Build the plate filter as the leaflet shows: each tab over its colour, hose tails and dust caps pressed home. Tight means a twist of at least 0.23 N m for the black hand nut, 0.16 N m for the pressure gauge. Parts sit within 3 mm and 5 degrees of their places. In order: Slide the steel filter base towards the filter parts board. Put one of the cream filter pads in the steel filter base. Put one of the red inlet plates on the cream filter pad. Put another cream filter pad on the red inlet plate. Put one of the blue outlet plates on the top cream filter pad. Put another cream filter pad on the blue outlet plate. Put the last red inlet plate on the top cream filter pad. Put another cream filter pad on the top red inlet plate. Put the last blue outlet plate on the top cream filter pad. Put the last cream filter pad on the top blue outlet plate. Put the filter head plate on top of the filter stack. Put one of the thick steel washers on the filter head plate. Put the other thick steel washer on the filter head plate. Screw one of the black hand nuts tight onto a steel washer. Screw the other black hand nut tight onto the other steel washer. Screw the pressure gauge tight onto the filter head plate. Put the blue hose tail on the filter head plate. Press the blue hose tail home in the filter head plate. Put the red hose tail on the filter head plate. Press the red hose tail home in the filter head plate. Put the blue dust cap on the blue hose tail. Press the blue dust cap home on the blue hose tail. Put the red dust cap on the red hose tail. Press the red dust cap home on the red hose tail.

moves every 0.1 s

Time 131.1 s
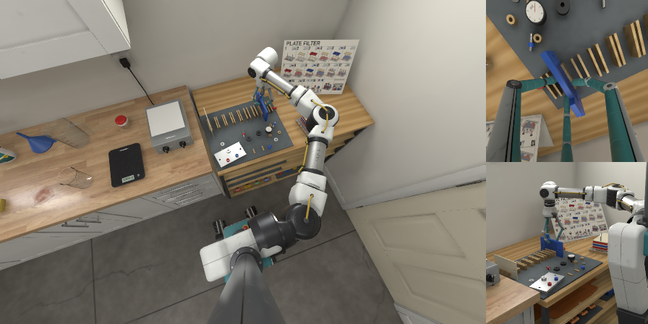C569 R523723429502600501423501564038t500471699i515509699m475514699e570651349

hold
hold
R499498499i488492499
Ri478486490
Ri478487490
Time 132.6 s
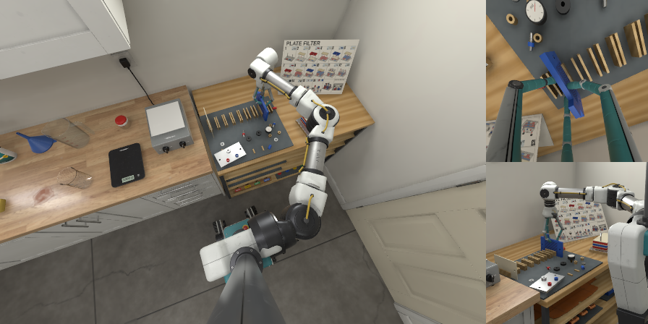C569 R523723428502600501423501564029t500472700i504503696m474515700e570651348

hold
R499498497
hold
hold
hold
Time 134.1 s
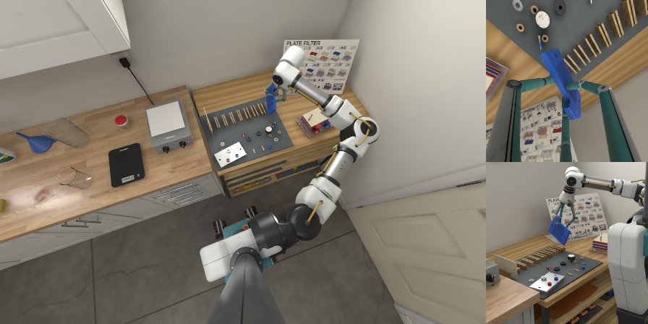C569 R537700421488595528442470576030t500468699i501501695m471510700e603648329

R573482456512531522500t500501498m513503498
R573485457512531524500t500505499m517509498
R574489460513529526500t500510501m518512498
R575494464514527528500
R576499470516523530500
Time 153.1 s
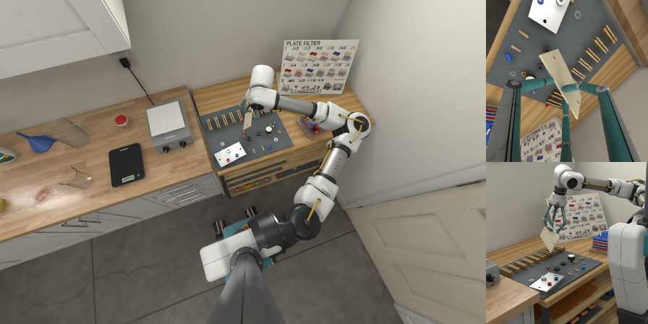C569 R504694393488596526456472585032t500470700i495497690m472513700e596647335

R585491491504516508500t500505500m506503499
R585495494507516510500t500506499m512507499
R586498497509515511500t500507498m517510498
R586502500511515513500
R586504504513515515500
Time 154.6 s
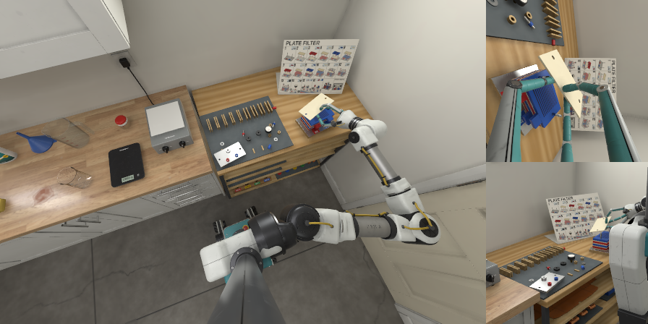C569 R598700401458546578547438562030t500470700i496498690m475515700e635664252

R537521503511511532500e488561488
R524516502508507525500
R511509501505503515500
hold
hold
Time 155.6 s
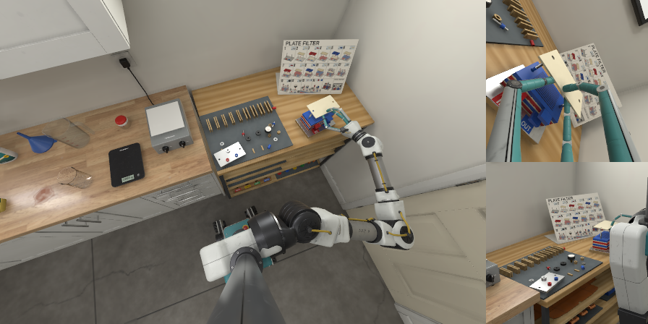C569 R608705403455523586571451550030t500470700i496498690m475515700e630682248

hold
hold
hold
R498498500
hold
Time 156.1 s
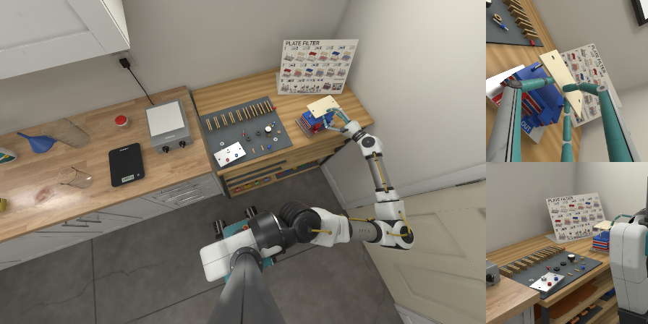C569 R608705403455523586571451550030t500470700i496498690m475515700e630682248

hold
hold
hold
R499500499
R499503499
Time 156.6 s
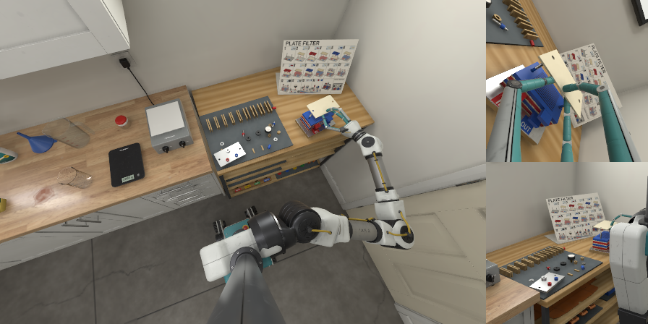C569 R608705403455523586571451550030t500470700i496498690m475515700e631682249

R499509499499500499500
R498513499
R498514500499500498500
R498513500499500499500
R499511500
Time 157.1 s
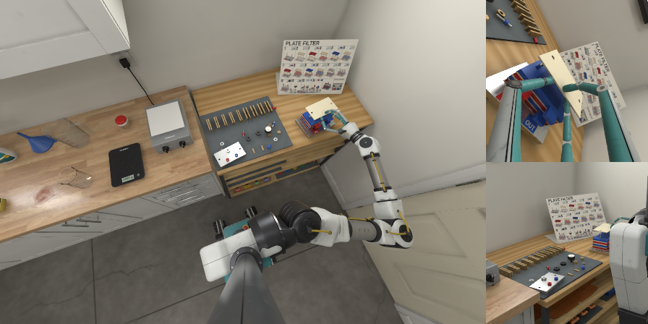C569 R607710404455525586571451551030t500470700i496498690m475515700e630683249

R499510499
R499507499
R499505498
R499503499t500501499m500499499
Rt500501499
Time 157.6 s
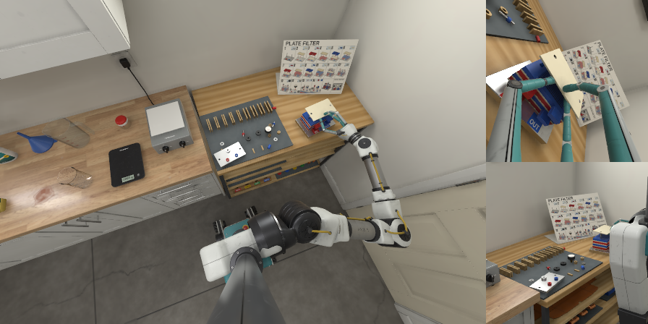C569 R607713404455525586571451551030t500471700i495498690m473514700e630684250

Rm503500499
Rt500503499m509504498
Rt500505499m513507498
Rt500506500m517510498
hold
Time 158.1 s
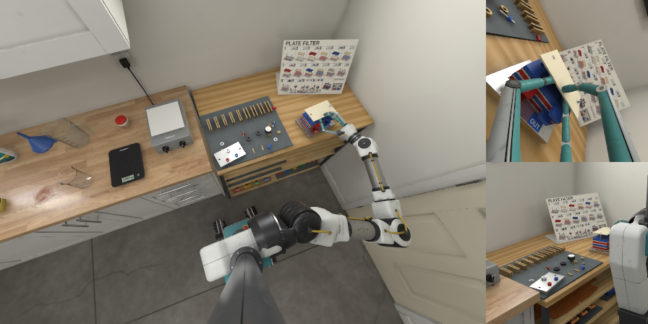C569 R607714404455525586571451551031t500470699i495498690m473514699e630684250

R499499499498500498500
R499501500496500497500t500501500m502499500
R498503501492500496500t500501499
R498505501490501495500m504499500
R497505501490500495500t500504498m509503499
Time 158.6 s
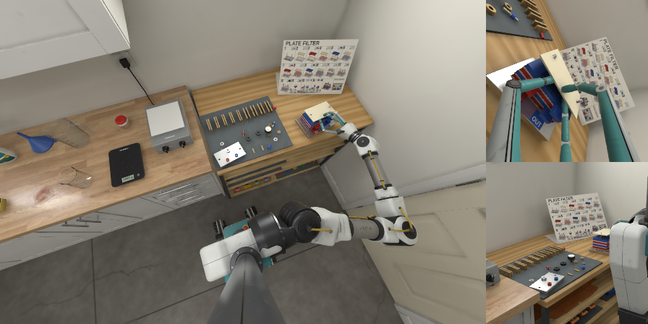C569 R607715404456532584569452554034t500469700i494497689m471511700e632678251

R497504501492500495500t500506498m513506498
R497501501495500497500t500507498m516509497
R498500500
hold
Rt500501502m503501500
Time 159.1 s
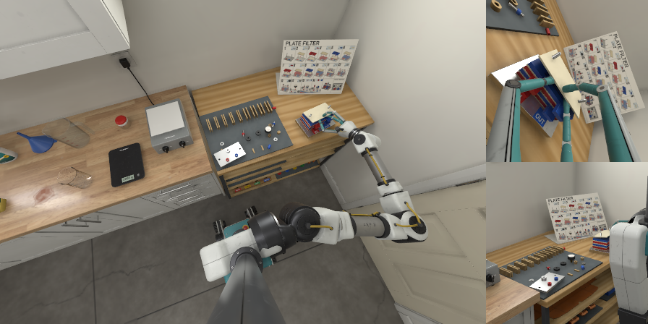C569 R607717404457540581567454558031t500470699i495498690m474514700e633671254

Rt500502502m504501499
Rt500503502m506502499
Rt500506500i514508508m509504498
Rt500508499i523513510m512505498
Rt500508496i523513509m513506497
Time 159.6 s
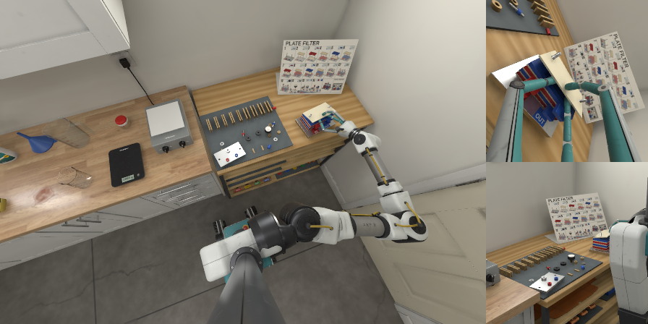C569 R607717404457540581567454558027t500475701i506504697m479517698e633671254

Rt500500497i520511504m503501499
Rt500495500i504502500m495497502
Ri496498498m487494503
Rt500497501i492496497m492497501
Rm498500500
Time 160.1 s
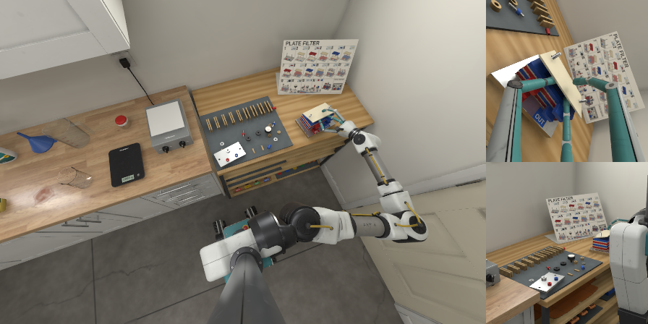C569 R607717404457540581567454558038t500472699i516510698m473513700e633671254

Rt500499500
hold
hold
R501498495t500496500i514507502m497502500
R504497489t500490500i519510502m492505500
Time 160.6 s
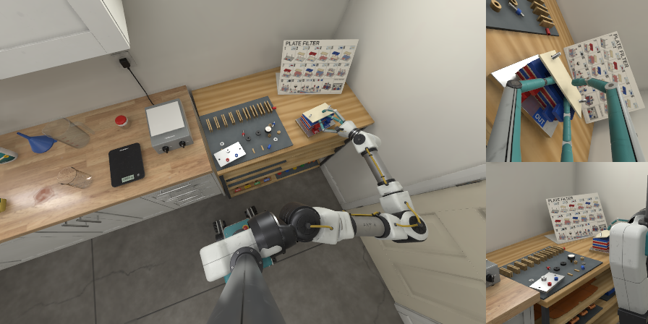C569 R607717404458540581567454558038t500471699i515509697m475515700e633671254

R509496480t500486500i521511502m488507500
R512495472500500499500t500484500i517510501m486508500
R511491468498499495500t500484500i515509500m485509500
R505485468495496489500t500483500i515509500m485509500
R491477473492492481500t500483500i515509500m483509500e503471489
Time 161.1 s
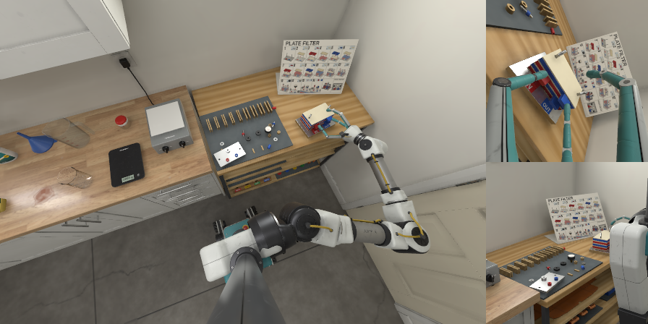C569 R611716395458543580565452559098t500444699i548528700m452528700e632670245

R476471480489489474500t500483500i515509500m485508500e505459503
R459470486487487471500t500485500i513508500m487507500e505460515
R445471490487486471500
R432476492489486474500
R422478494491486478500
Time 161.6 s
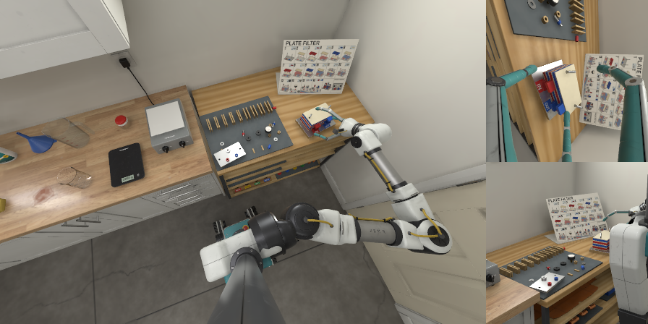C569 R597706387466568565535445576139t500424700i566538700m434538700e635655248

R416481493492486480500e502488548
R414483493492486482500e500493557
R413484494492485483500e497498567
R413485494491485484500e491500578
R413486492491485485500
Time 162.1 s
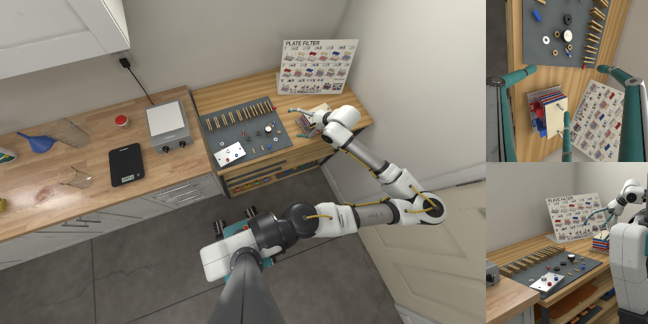C569 R565702385474582551505449586140t500423700i566538700m434538700e634652271

R413487490490486485500
R414490486490487486500
R414492483489487487500
R415495479488488488500
R416497475488488489500e445499584
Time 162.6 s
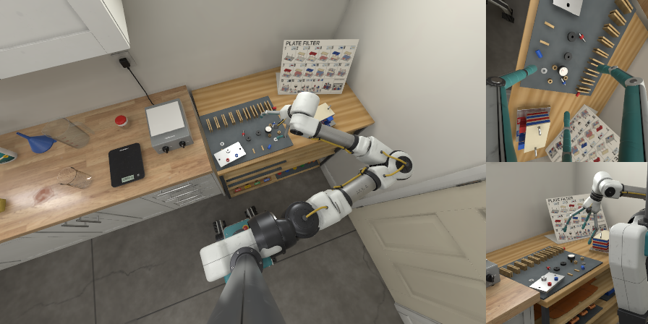C569 R533699378482592535481462591140t500423700i566538700m434538700e622653307

R416498473487489489500e437494580
R417500471487489489500
R417501471487489489500
R418503471487489490500
R422510472487489491500
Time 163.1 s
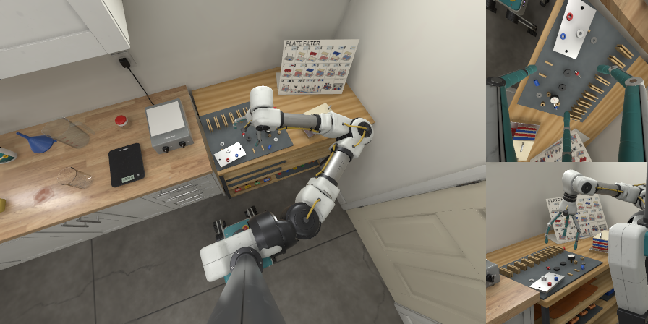C569 R502700367492598516464482591140t500423700i566538700m434538700e594651337

R427519473488490493500
R437533476490491494500
R447543480492493496500e448517521
R461543485494495497500
R473534489496496499500
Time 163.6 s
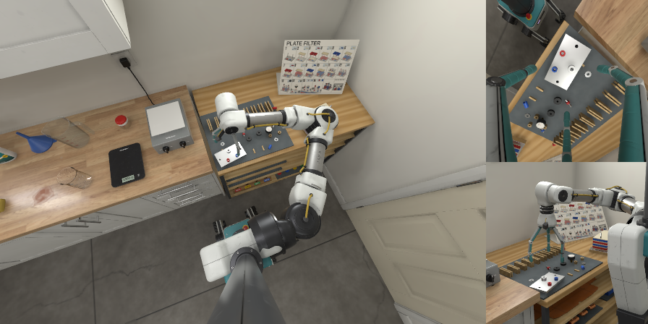C569 R480712357500600502452499588140t500423700i566538700m434538700e570654349

R485521493
hold
hold
R499500498500500500500
R499499499
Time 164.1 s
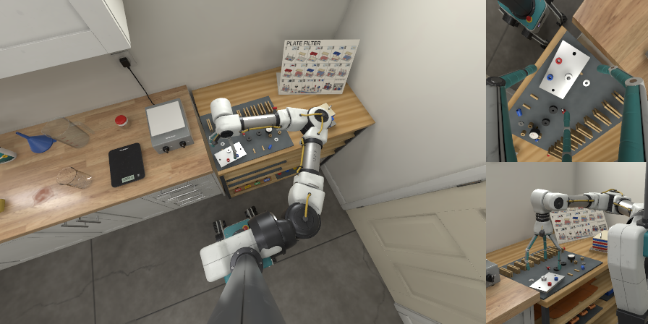C569 R476717356500600500451500587140t500423700i566538700m434538700e566657350

R499499499
hold
hold
hold
hold
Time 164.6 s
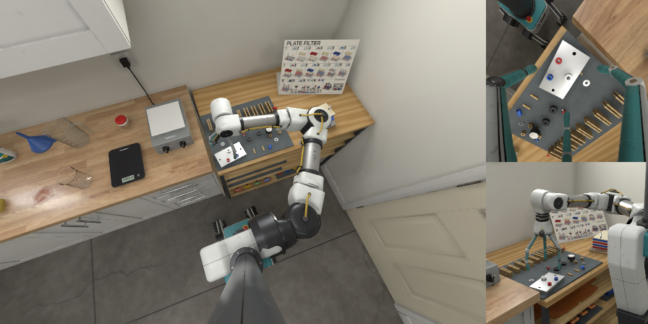C569 R476717356500600500451500587140t500423700i566538700m434538700e566657350

hold
R500499498
hold
hold
hold
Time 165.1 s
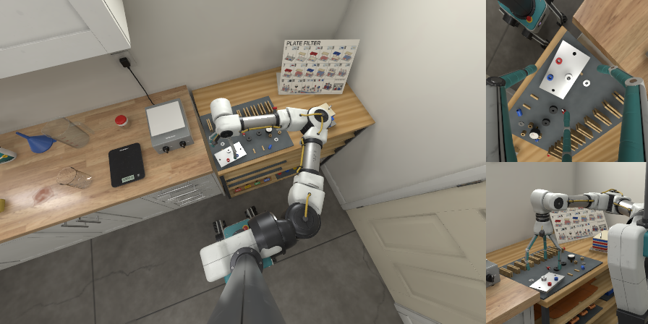C569 R476717356500600500451500587140t500423700i566538700m434538700e566657350

R499509499
R499520500
R499536501
R499546501
R499547500
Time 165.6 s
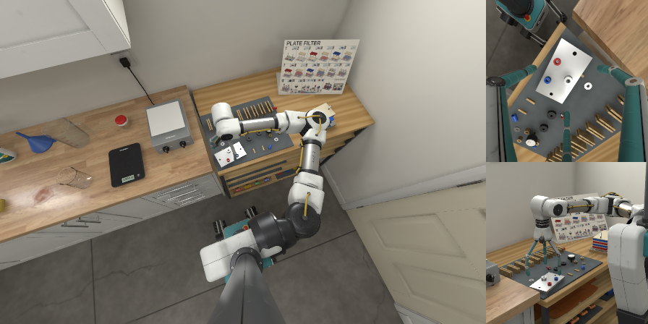C569 R476726356501600499451501587140t500423700i566538700m434538700e566661350

R500540498
R501527495
R502515494
R501506495
hold
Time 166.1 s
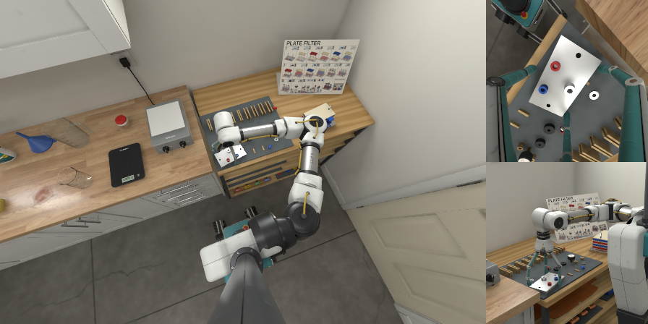C569 R476737355500600500451500587140t500423700i566539700m434538700e567667349

R500501498
hold
Ri500499499
Rm500500499
Rt500514500
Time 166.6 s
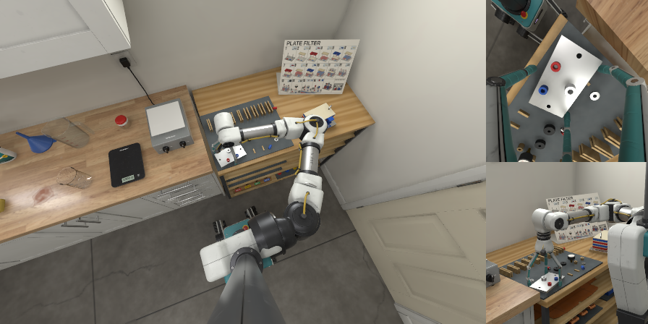C569 R476738355500600500451500587140t500423700i566539699m434539700e567668349

Rt500522501
Rt500521500m500499500
Rt500512499
Rt500518498
Rt500522498
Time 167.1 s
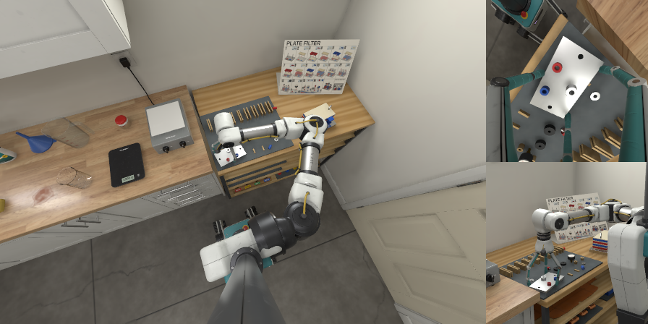C569 R476738355500600500451500587130t500443699i566542699m434542699e567668349

Rt500526498
Rt500527498
Rt500526497
hold
hold
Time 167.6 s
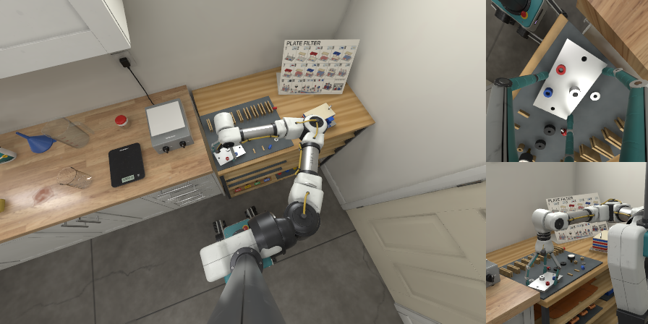C569 R476738355500600500451501587130t500451699i566548698m433548698e567668349

hold
hold
hold
R499497499
hold
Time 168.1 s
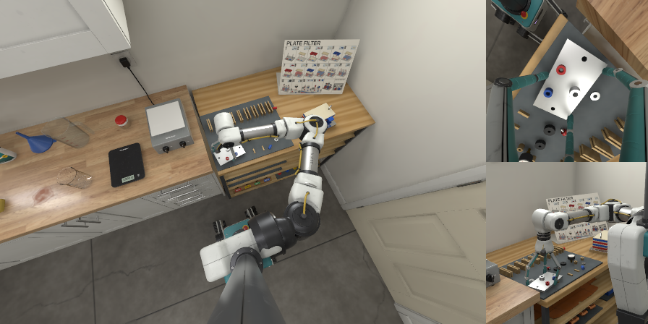C569 R476738355500600500451501587130t500451699i566548698m433548698e567668349

hold
R500493499
R500486499e503491500
R503472500e505484500
R507459503e510478499
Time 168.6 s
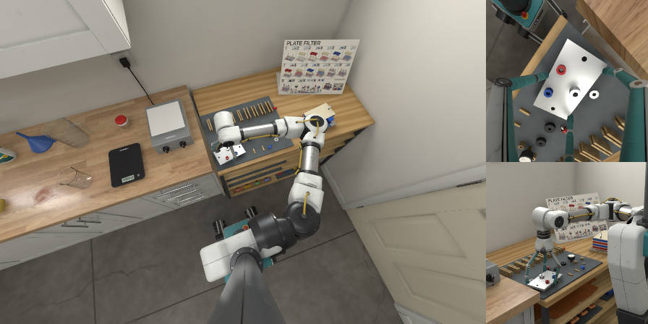C569 R477735355500600500451501587130t500451699i567549698m433548698e568666349

R517448509e516474497
R528446515e526474493
R542452522e538478487
R554462529e545483482
R563472534500501500500e550488477
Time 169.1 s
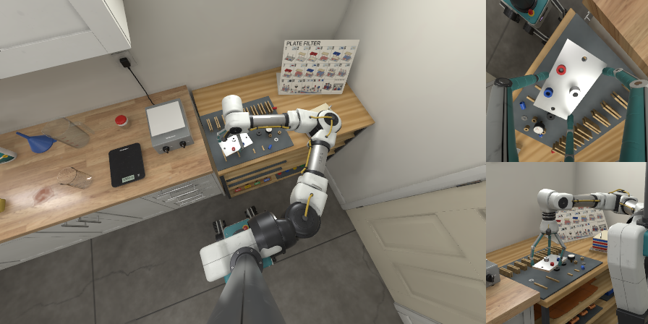C569 R488718362500600500451500587130t500451699i567549698m434549698e578657346

R568478537e551492474
R570482539e548494473
R571483539e544496473
R572483539e540496473
R572483539e533496476
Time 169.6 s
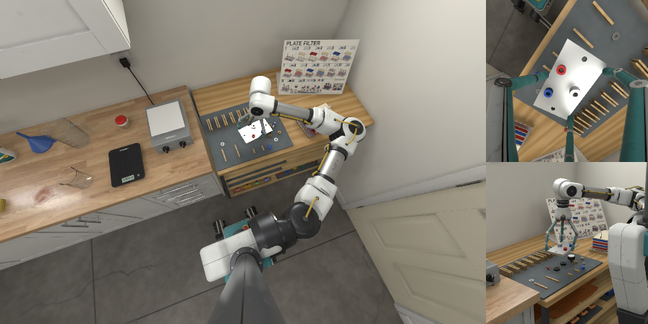C569 R514711377499600500451500587130t500451699i567549698m434549698e595654336

R572482539501501499500e529496477
R571482539e524496480
R571483539e521496482
R572484539e516497486
R572486539e512497489
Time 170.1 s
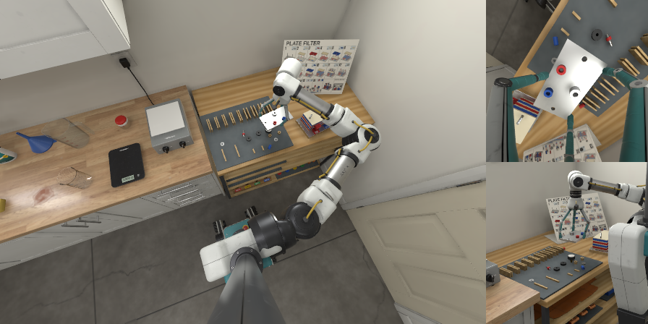C569 R542706393500600500452500588130t500451699i567549698m434549698e605652328

R572487539
R572490539501501499500
R573493539
R572496540
R572500539500501499500
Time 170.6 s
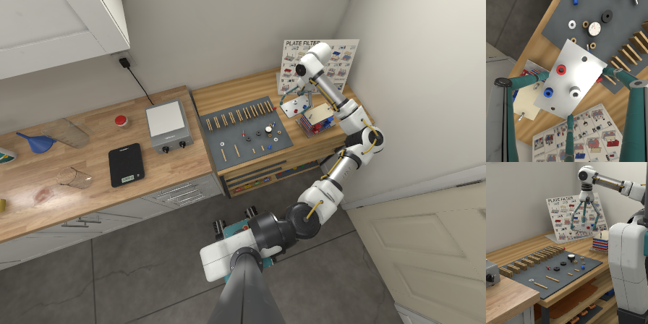C569 R570703409500600500453500588130t500451699i567549698m433549698e606652327

R570503537
R566505534501501499500e482496517
R552505528
R538504520
R521501511
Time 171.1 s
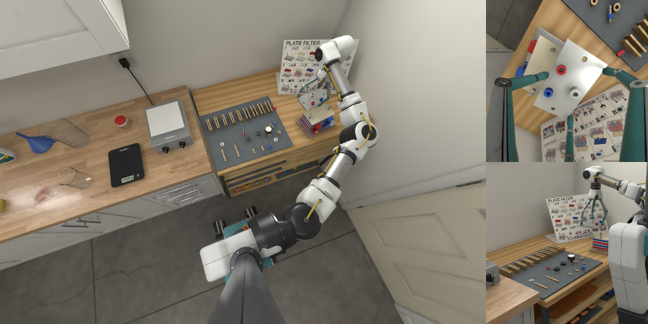C569 R592705422499600499453500588130t500451699i567549698m433549698e600651331

R510499504
hold
hold
hold
hold
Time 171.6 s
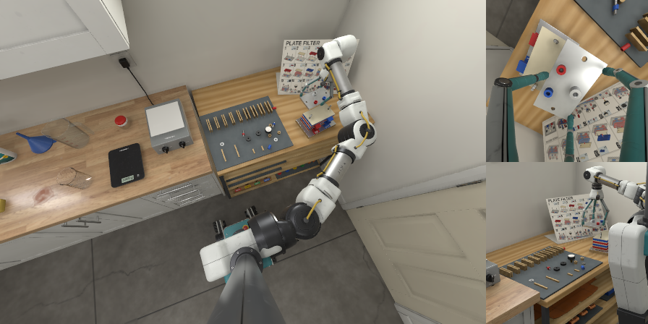C569 R597706424500600500453500588130t500451699i567549698m433549698e599651332

hold
hold
hold
hold
hold
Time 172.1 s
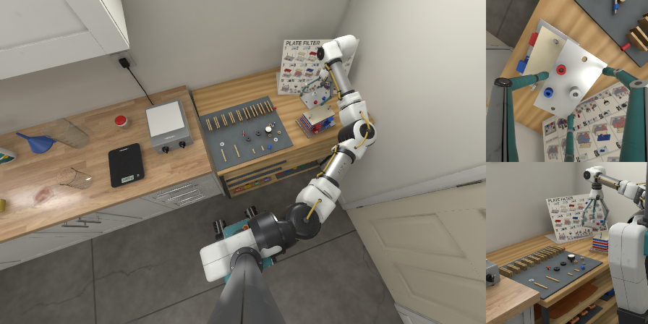C569 R597706424500600500453500588130t500451699i567549698m433549698e599651332

R498497497
hold
hold
hold
R501497494
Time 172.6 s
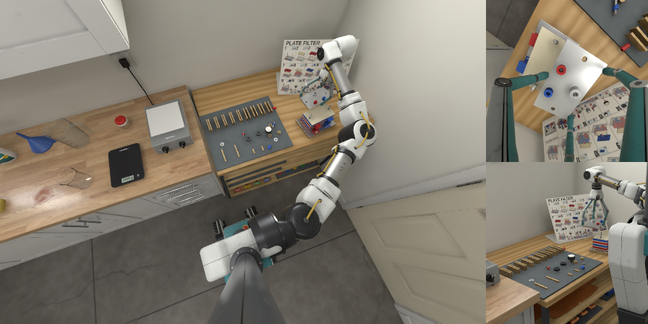C569 R596706424500600500453500588130t500451699i567549698m433549698e599651332

R503497489
R507497480
R512498473
R515499467500501500500
R516500465
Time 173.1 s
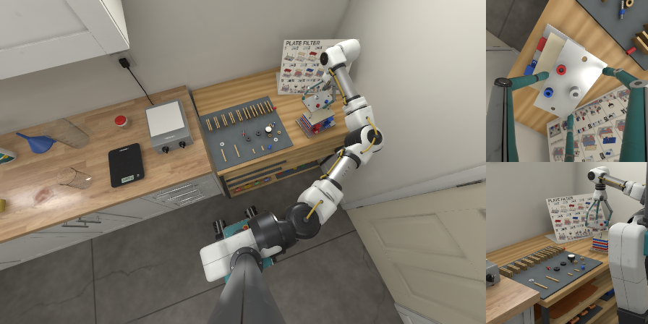C569 R600707417501600500454500589130t500451699i567549698m433549698e606652326

R514502469
R511503475
R506504484
R502503490
R500501495
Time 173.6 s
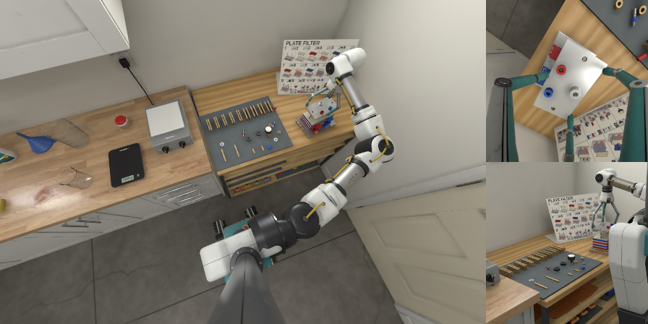C569 R604709409500600500454500589130t500451699i567549698m433549698e613654318

hold
hold
R499497498
hold
hold
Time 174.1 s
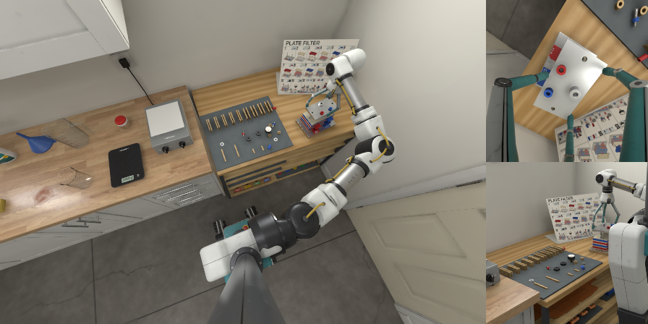C569 R604709409500600500454500589130t500451699i567549698m433549698e614654318

R499497498
R499498498501500500500
R499500498
R500502498
R500503499
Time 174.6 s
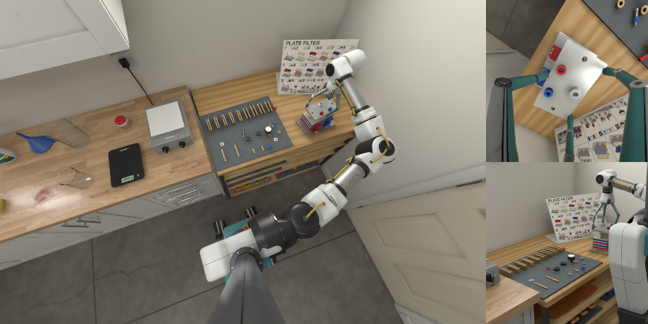C569 R604710409500600501454500589130t500451699i567549698m433549698e614654317

R499504499
R499504499
R499505498
R499505498
R499505498
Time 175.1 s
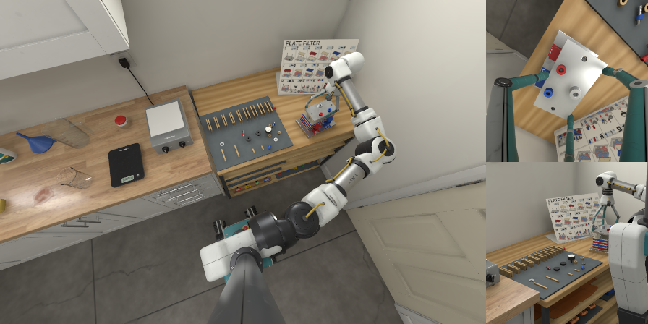C569 R604713409500600501454499589130t500451699i567549698m434549698e614654317

R499505498
R499505498
R499505498
R499505498
R499505498
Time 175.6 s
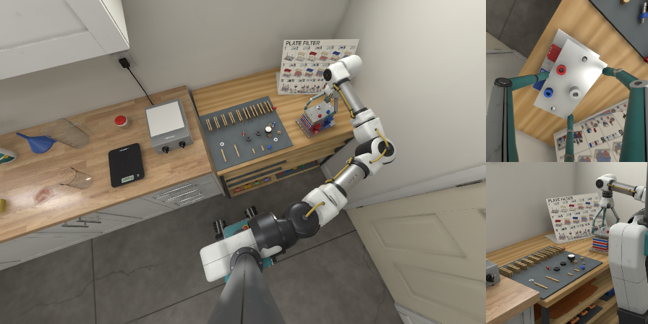C569 R604716409500600501454499589130t500451699i567549698m434549698e614655317

R499505498
R499505498
R499505498
R500504498
R500504498
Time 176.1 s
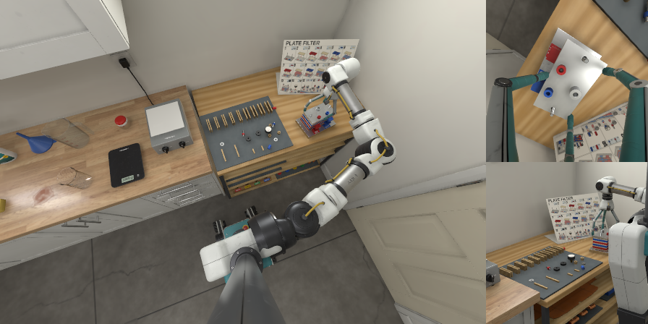C569 R604720409500600501454499589130t500451699i567549698m434549698e615656316

R499502498
hold
R499500498
hold
hold
